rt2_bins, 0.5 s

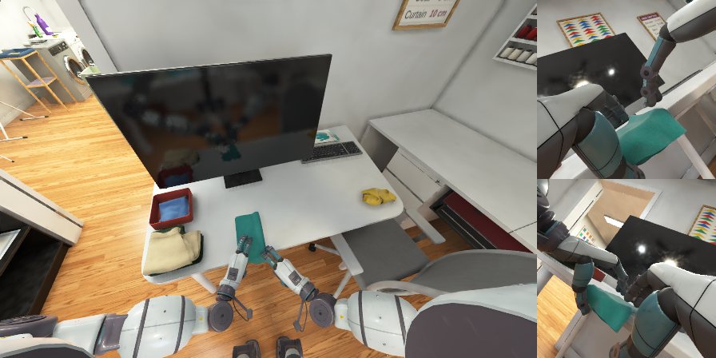R 347 -37 272, 59 45 -67, 54 40 74, 79, tips 21 8 153, 30 108 155, 5 108 154. L 404 64 270, 72 -21 -66, -63 20 -75, 89, tips 21 -4 153, 30 -113 155, 5 -114 155. Base. Head -5 48. Camera 103 -7 1073, 67 -6 -74, -9 -100 0

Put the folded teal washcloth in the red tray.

0 128 128 128 128 128 128 81 128 127 128 128 129 128 128 129 128 122 129 134 128 128 128 94 128 127 127 128 131 128 128 133 128 128 128 128 128 128
